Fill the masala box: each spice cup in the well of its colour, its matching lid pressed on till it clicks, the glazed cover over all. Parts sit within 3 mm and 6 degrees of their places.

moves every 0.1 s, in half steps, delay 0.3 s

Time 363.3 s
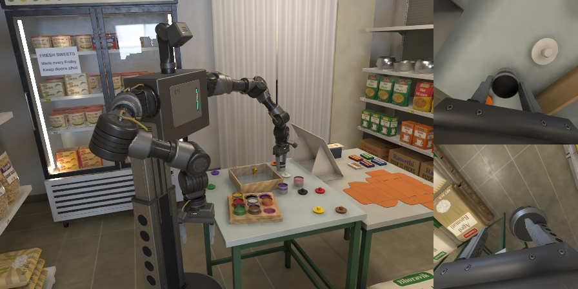C518 R476654470500600500401500513080e431554442 L587688701500600500430500429051e552568712

L490462481
L476444456
L462434437
L455436420
L450448412
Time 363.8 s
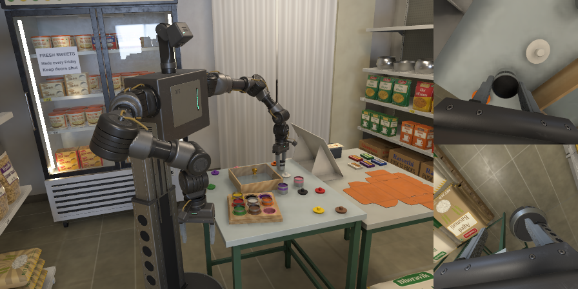C518 R476654470500600500401500513080e431554442 L585682697500600500430500429051e549564716

L447470406
L445488402
L445498400e538510458
L443498399e546512448
L443498399e551514437
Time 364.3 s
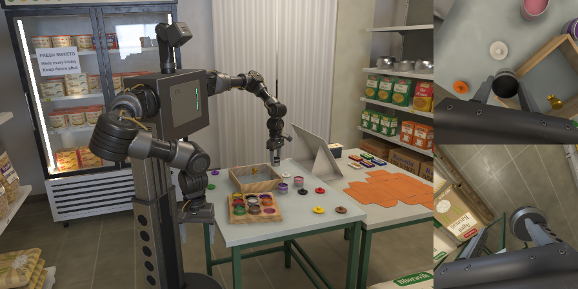C518 R476654470500600500401500513080e431554442 L572671675501600500430501429051e550561716

L443498399e552520427
L443498401e553520419
L443498401e552524409
L443496401e551526391
L443496401e548524381
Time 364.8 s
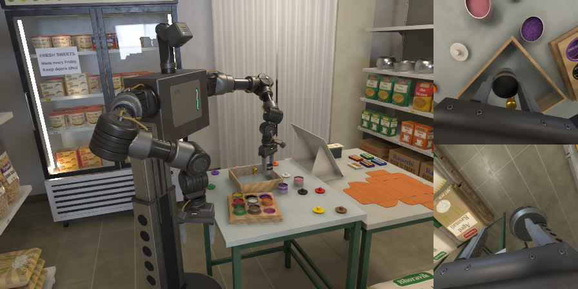C518 R476654470500600500401500513080e431554442 L557670649501600500430500429051e562565699

L443494399e543522374
L443496399e532524361
L443498401e524522361
L445500404e512520362
L453506420e500522384
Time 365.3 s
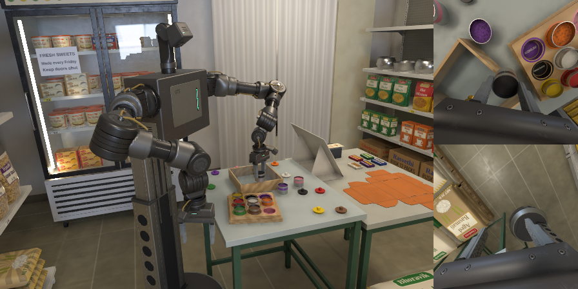C518 R476654470500600500401500513080e431554442 L543669623500600500430500429051e574572668

L464516439e494522414
L479524466
L493524489
L500516500
hold
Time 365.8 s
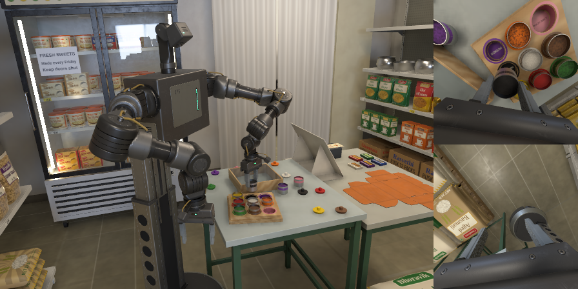C518 R476654469500600500401500513080e431554442 L532672605500600501430501429051e574578641

hold
hold
hold
hold
L498516500
